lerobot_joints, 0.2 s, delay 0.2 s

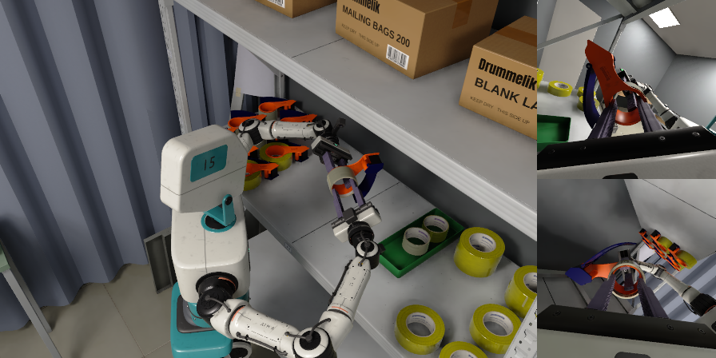R joints 113 45 -100 102 13 34 -120, 450 50 282, 0 100 0, -82 0 -57, 51. L joints 95 62 -76 99 -8 54 -32, 450 88 281, 0 -100 -1, -81 -1 58, 44. Torso joints 388. Base. Camera 122 -1028 1301, 7 75 -66, 99 -12 -3
{"right_j1.pos": 112.9, "right_j2.pos": 44.8, "right_j3.pos": -99.8, "right_j4.pos": 101.8, "right_j5.pos": 12.7, "right_j6.pos": 33.8, "right_j7.pos": -119.6, "right_grip.pos": 40, "left_j1.pos": 94.8, "left_j2.pos": 61.9, "left_j3.pos": -76.1, "left_j4.pos": 98.7, "left_j5.pos": -8.5, "left_j6.pos": 54.3, "left_j7.pos": -32.4, "left_grip.pos": 34, "t1.pos": 388.0, "forward.pos": 0.0, "left.pos": 0.0, "turn_left.pos": 0.0}

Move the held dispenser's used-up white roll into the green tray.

{"right_j1.pos": 114.0, "right_j2.pos": 46.4, "right_j3.pos": -101.4, "right_j4.pos": 102.2, "right_j5.pos": 13.8, "right_j6.pos": 34.9, "right_j7.pos": -120.5, "right_grip.pos": 53, "left_j1.pos": 94.7, "left_j2.pos": 62.3, "left_j3.pos": -76.0, "left_j4.pos": 98.7, "left_j5.pos": -8.6, "left_j6.pos": 54.1, "left_j7.pos": -32.4, "left_grip.pos": 45, "t1.pos": 389.7, "forward.pos": 0.0, "left.pos": 0.0, "turn_left.pos": 0.0}
